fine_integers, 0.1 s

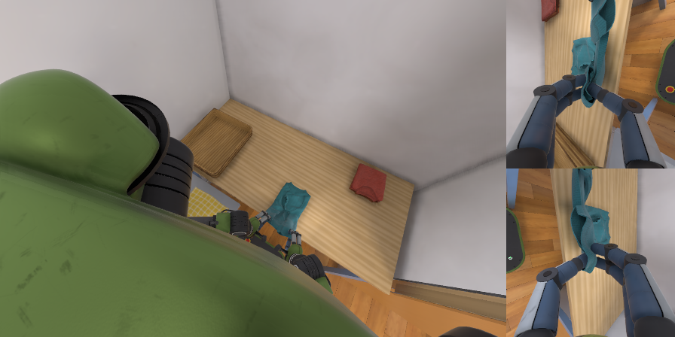R 248 -64 185, 67 32 -67, 71 1 71, 0, tips 0 -4 141, 12 9 145, -12 9 144. L 245 67 186, 68 -30 -67, -70 -1 -71, 0, tips 0 2 141, 12 -11 146, -12 -14 144. Base. Camera 83 35 1021, 38 25 -89, 55 -84 0
24763,-6355,18461,16997,19787,10590,0,0,-381,14119,1152,857,14475,-1151,928,14387,24467,6749,18556,-17268,19398,-10471,0,0,241,14096,1152,-1057,14562,-1151,-1407,14415,0,0,0

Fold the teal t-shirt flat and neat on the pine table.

24675,-6364,18491,16985,19784,10596,54,0,921,13407,1151,-502,13865,-1152,-95,13923,24377,6766,18580,-17266,19398,-10465,0,0,-990,13337,1151,611,13825,-1152,-500,14022,246,-2,0
